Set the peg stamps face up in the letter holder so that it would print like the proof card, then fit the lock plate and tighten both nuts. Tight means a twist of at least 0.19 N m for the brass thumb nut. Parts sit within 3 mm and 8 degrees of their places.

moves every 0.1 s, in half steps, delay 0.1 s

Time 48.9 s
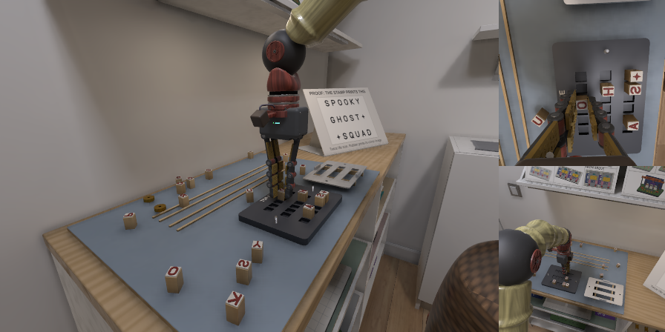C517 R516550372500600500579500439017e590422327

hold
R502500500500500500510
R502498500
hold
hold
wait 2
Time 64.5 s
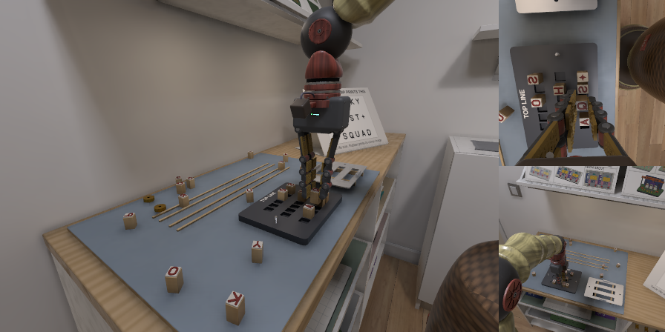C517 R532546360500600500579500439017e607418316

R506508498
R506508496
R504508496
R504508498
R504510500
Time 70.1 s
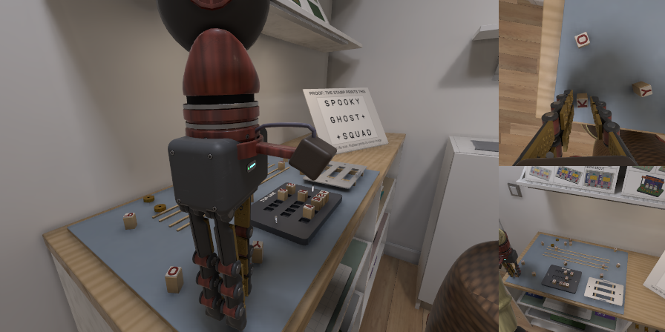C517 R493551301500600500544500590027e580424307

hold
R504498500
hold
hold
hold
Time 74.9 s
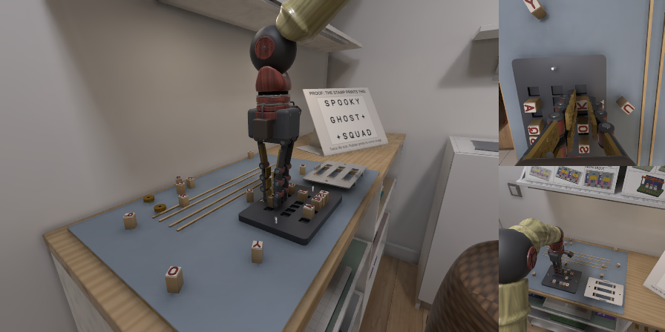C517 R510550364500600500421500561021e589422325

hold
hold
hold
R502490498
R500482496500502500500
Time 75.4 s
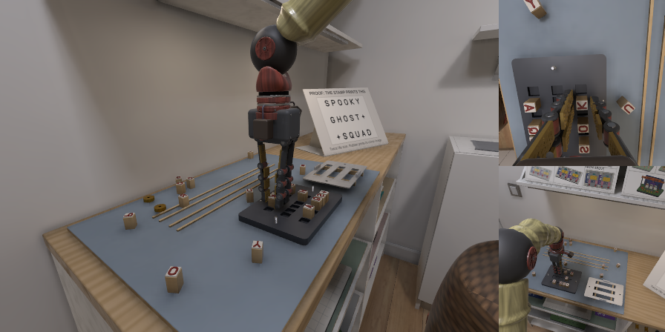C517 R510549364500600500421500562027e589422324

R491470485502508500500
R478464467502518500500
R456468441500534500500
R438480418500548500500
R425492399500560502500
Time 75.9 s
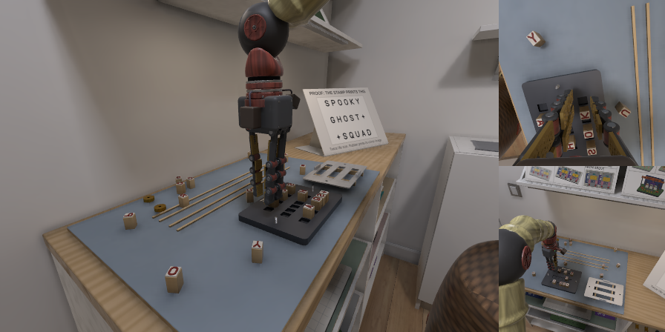C517 R500543351501600501440500580027e587421321

R418496387500566502500
R414496381498570502500
R414498383498570502500
R419500391498566502500
R427500403498558502500
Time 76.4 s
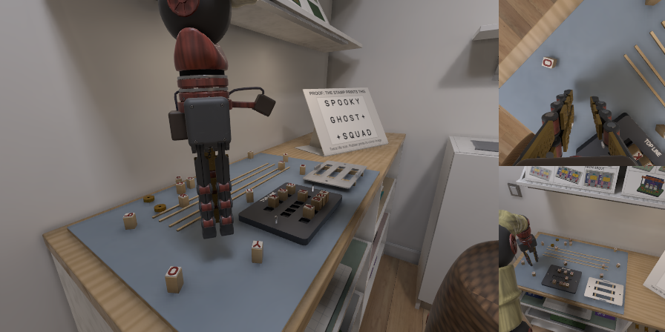C517 R478544322501600501495499600027e573426314

R447502427498544502500
R467504452498530502500
R484504477
R495500490498506502500
hold
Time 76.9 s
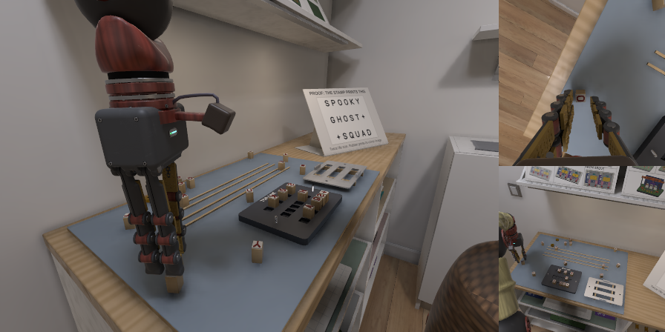C517 R472545313501600500514500599027e566429311

hold
hold
R502506500
R504514500
R504520498
R504518498
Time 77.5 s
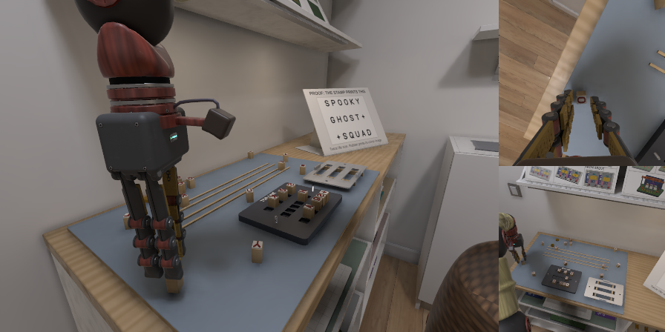C517 R472548313500600500513500599027e565430311

R504516498
R504514500500500502484
R504510500
R504506500
R502502498
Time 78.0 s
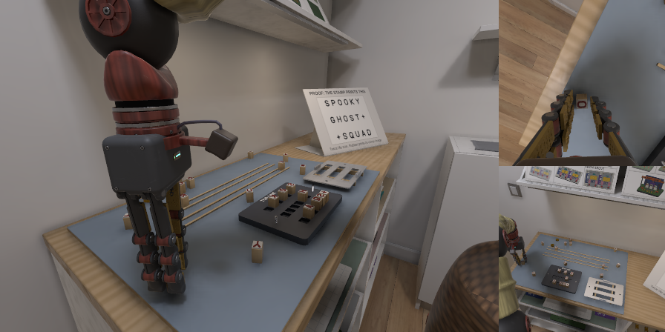C517 R472552313500600500514500599026e564431311

hold
hold
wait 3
R502490500
R504480502
R506462504500496500500
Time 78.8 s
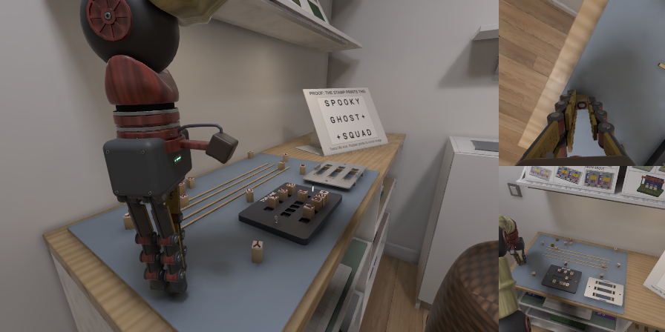C517 R472551313500600500513500599017e565430311

R515450511500492500500
R532448528500484500500
R551458547500474500500
R573474569500462498500
R588488584500452498500
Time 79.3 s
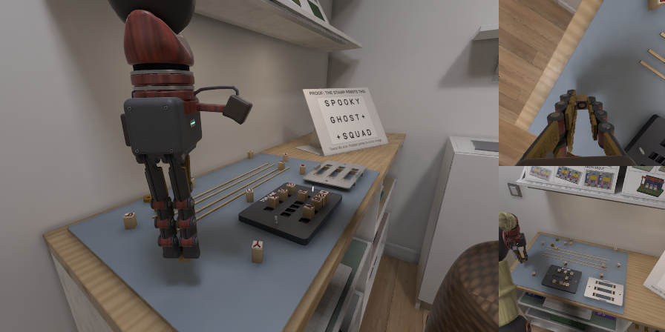C517 R481541322499600500495500600017e576424313

R598496594500446498500
R601496597502444498500
R603496597502442498500
R603496597502442498500
R601498595502444498500
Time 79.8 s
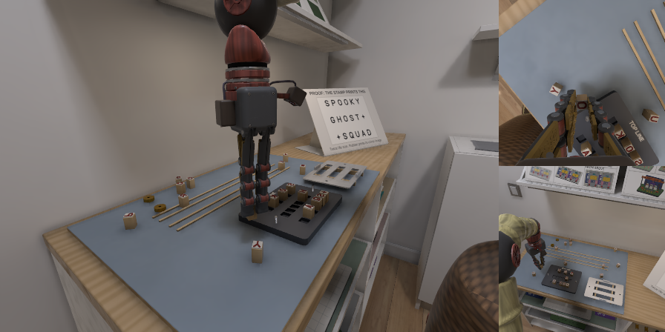C517 R506541346499600499449501586017e593419318

R596500592504448498500
R583504579504454498500
R566510562502464498500
R541516539502476498500
R521520521502488500500
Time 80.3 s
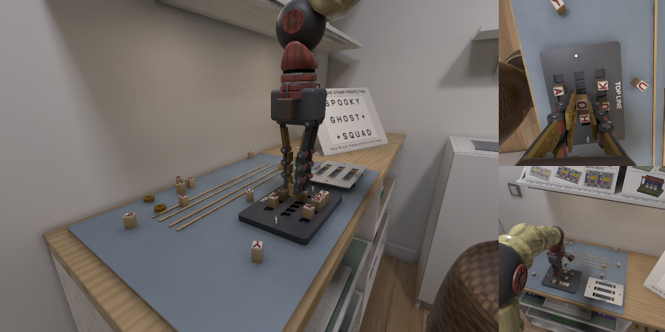C517 R524543364500600499422500563017e601418320

R508514505
R506506500
R504498500
R504498500500500500500
hold
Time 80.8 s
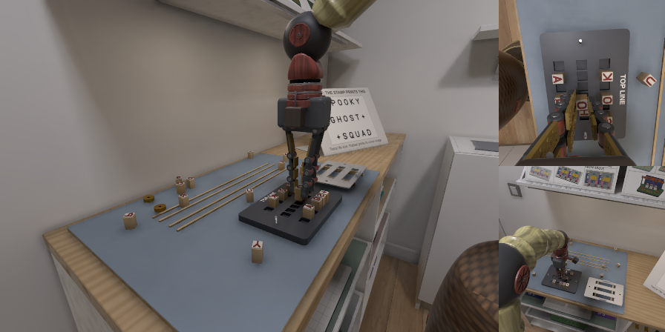C517 R525545365500600500421500561017e601419320

hold
R502498500
R502502500
R502508502
R502510502
R500508502
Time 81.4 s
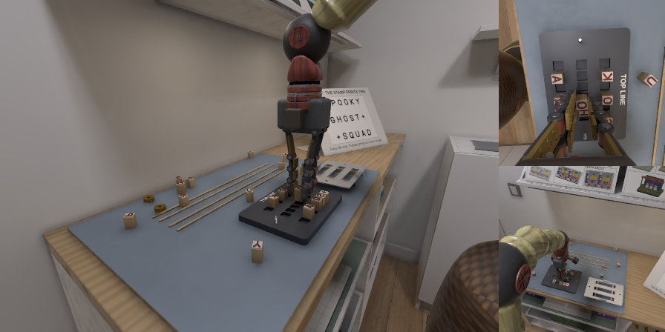C517 R525547366500600500421500561017e600419321

R500508502
R502508500
R502508500
R502508500
R502506500
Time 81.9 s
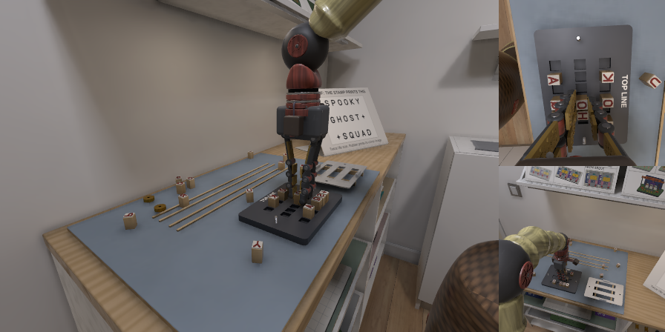C517 R525550366500600500421500562017e598420322

hold
R502496500
hold
hold
hold
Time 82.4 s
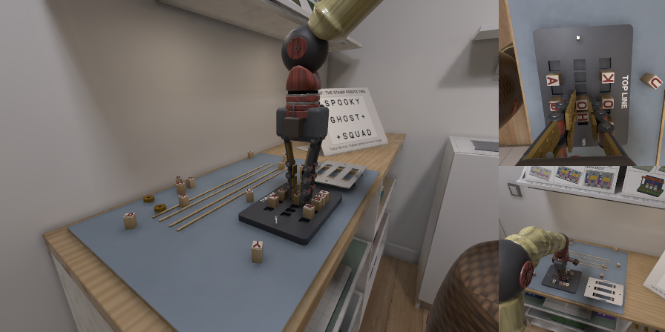C517 R524550366500600500421500561017e598420322

hold
hold
R502498498500500500510
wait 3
R504496500
R504496500
hold
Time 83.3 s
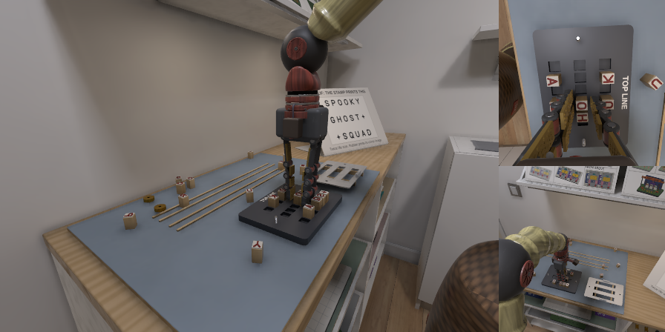C517 R524550366500600500421500561027e598420322

hold
R502490500
R502482500
R502470500
R500466500500502500500
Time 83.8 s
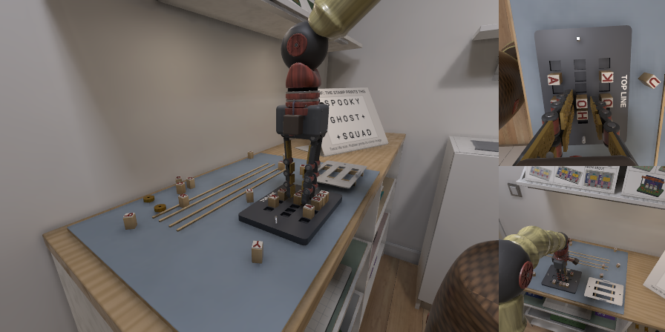C517 R524546366500600500421500562027e599419321

R486470507500514500500
R469482514500528500500
R442492526500548500500
R420496533500564500500
R408498538502574500500
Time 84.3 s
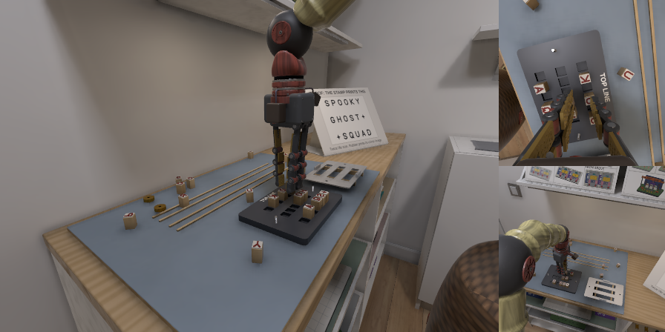C517 R514543371500600500443501582027e592421325

R412500538502574502500
R432502529502560502500
R455504519500540502500
R481502509500520502500
R494500504500508502500
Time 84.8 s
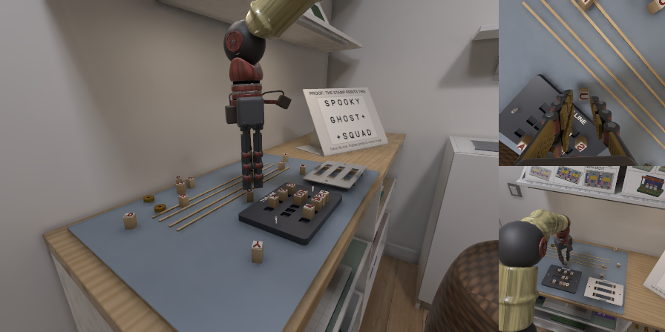C517 R498545377501600499485501599027e579426332

hold
hold
R502504500
R502512500
R504516498
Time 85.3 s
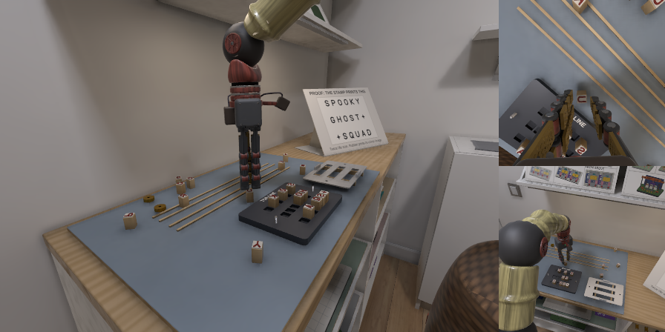C517 R497546378501600500486500599027e578427332

R504516498
R504514498
R502512500500500502484
R502508500
R502504500
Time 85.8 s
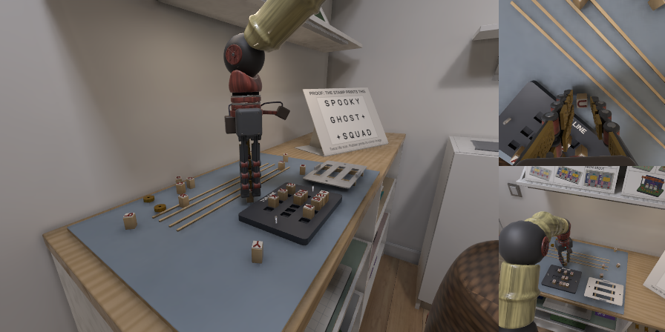C517 R497551377500600500486500599027e577428333

hold
hold
hold
hold
R504498500
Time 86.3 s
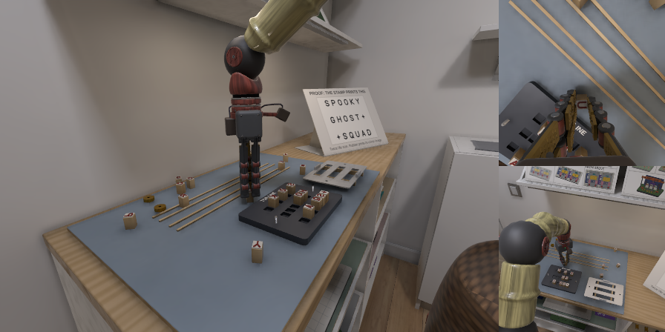C517 R498551378500600500486500599017e577428333

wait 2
R502490498
R504482498
R506462496502498500500
R513448491500492500500
R531446480500480500500
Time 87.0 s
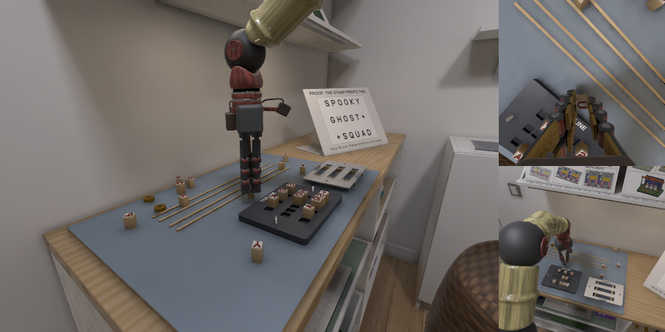C517 R498545377500600500483500599017e580426331

R550458469500468500500
R573476453500454500500
R586486442500444498500
R596496435500438498500
R594498436498438498500
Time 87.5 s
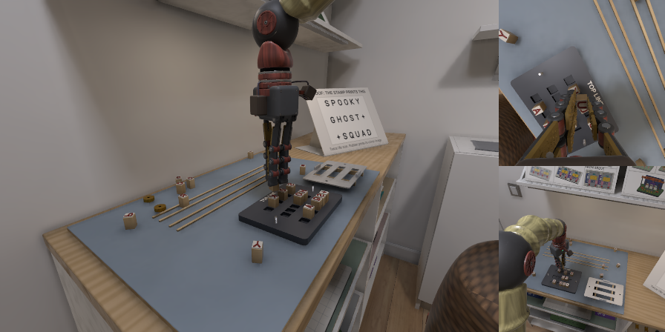C517 R516540365499600501446499584017e597419321

R582506444498446498500
R563512458498456498500
R540522473500472498500
R521526487500486498500
R510518495
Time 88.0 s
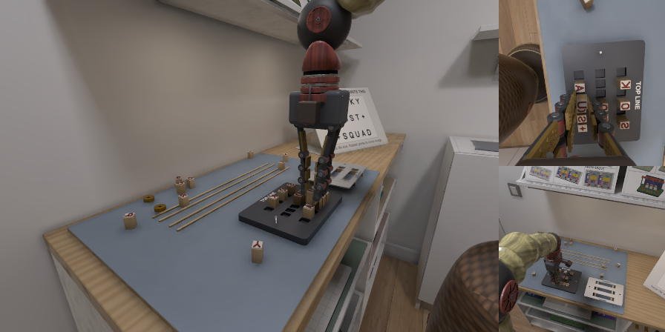C517 R530545355500600500421500562017e608417315

R504506498498498500500
hold
hold
hold
hold
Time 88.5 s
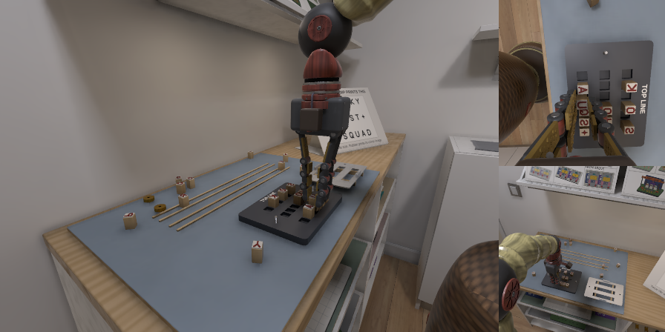C517 R530545355500600500421500561017e607418315

R502500500
R502504500
R502506500
R502504502
R500502502
R500504502
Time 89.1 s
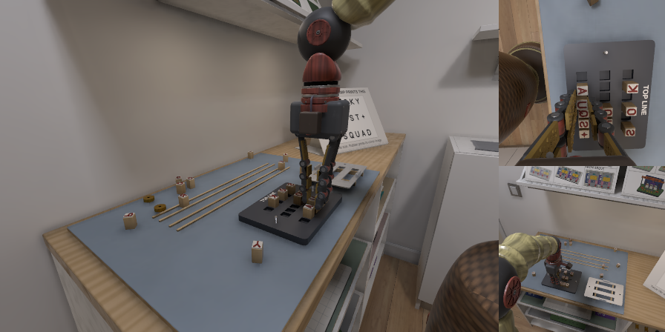C517 R530547355500600500421500561017e606418316

R500506500
R502508500
R502508498
hold
R502502500
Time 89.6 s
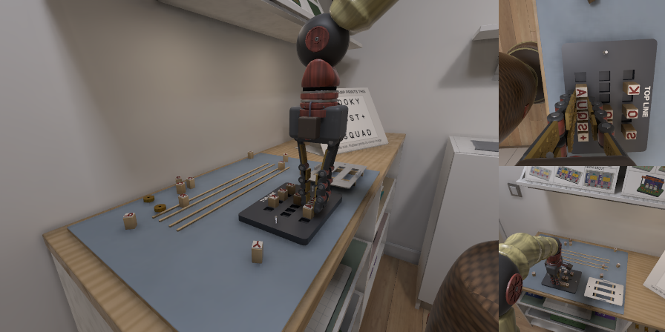C517 R529549356500600500421500561017e605418317

R502498500
hold
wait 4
R502498500502500500510
hold
hold
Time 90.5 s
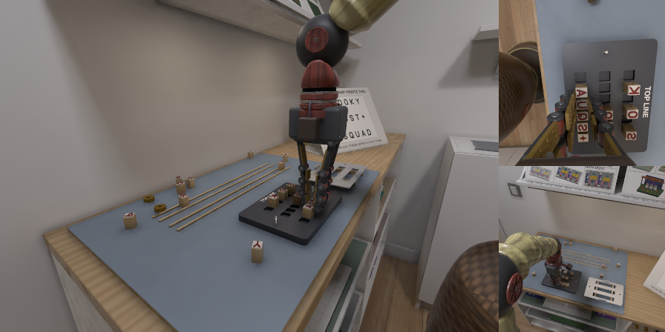C517 R529549356501600500421500561018e605418317

hold
R504496500
hold
hold
hold
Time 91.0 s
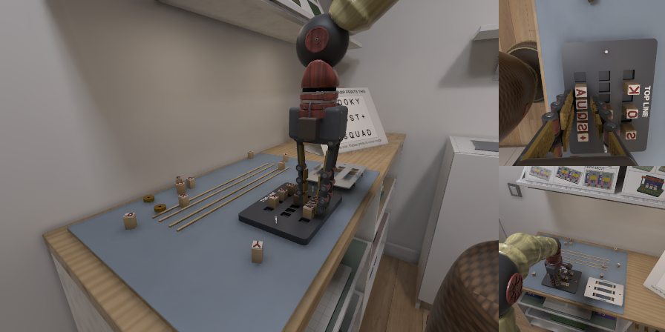C517 R529549356500600500421500561027e605418316

hold
R502492500500500500495
R502484498
R502474498
R502468500
R498474504
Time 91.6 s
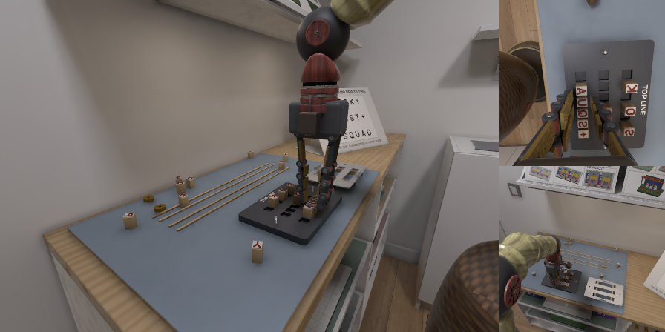C517 R529544356500600500421500561022e607418315

R489484509
R465494522500502500500
R440498536
R413498554500504500500
R394498567500504500500
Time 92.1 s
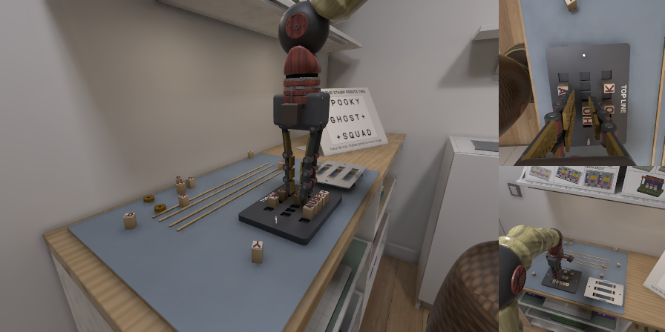C517 R515543364501600500422501563022e597419321

R383496574500506502500
R379496576
R379496576500504502500
R377496576502506502500
R377498576502506504500
